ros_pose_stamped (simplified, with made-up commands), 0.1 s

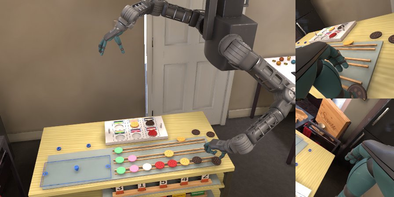R 636 -9 488, 0 0 -100, 100 0 0, 96, tips 15 -12 123, 21 106 124, 4 106 125, -13 107 122. L 160 417 62, 1 -24 -97, -70 69 -17, 55, tips 15 -12 124, 24 -82 126, 7 -82 126, -10 -40 66. Base. Camera 674 1425 1095, -13 -83 -54, -99 16 -1
right_pose: {position: {x: 0.6364, y: -0.0089, z: 0.4877}, orientation: {x: -0.707, y: -0.707, z: 0.000, w: 0.000}}
right_gripper: {position: 0.0960}
right_thumb: {thumb_x: 0.0149, thumb_y: -0.0120, thumb_z: 0.1231}
right_index: {index_x: 0.0211, index_y: 0.1056, index_z: 0.1242}
right_middle: {middle_x: 0.0039, middle_y: 0.1063, middle_z: 0.1253}
right_ring: {ring_x: -0.0126, ring_y: 0.1067, ring_z: 0.1216}
left_pose: {position: {x: 0.1596, y: 0.4167, z: 0.0618}, orientation: {x: 0.376, y: -0.919, z: 0.111, w: 0.041}}
left_gripper: {position: 0.0551}
left_thumb: {thumb_x: 0.0147, thumb_y: -0.0117, thumb_z: 0.1243}
left_index: {index_x: 0.0242, index_y: -0.0818, index_z: 0.1257}
left_middle: {middle_x: 0.0066, middle_y: -0.0820, middle_z: 0.1256}
left_ring: {ring_x: -0.0099, ring_y: -0.0402, ring_z: 0.0659}
base: {forward: 0.0000, left: 0.0000, turn_left: 0.000}

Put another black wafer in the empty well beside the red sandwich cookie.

right_pose: {position: {x: 0.6366, y: -0.0091, z: 0.4880}, orientation: {x: -0.707, y: -0.707, z: 0.000, w: 0.000}}
left_pose: {position: {x: 0.1438, y: 0.4310, z: 0.0505}, orientation: {x: 0.381, y: -0.917, z: 0.114, w: 0.046}}
left_gripper: {position: 0.0554}
left_thumb: {thumb_x: 0.0149, thumb_y: -0.0124, thumb_z: 0.1243}
left_index: {index_x: 0.0242, index_y: -0.0822, index_z: 0.1257}
left_middle: {middle_x: 0.0066, middle_y: -0.0824, middle_z: 0.1257}
left_ring: {ring_x: -0.0099, ring_y: -0.0402, ring_z: 0.0657}
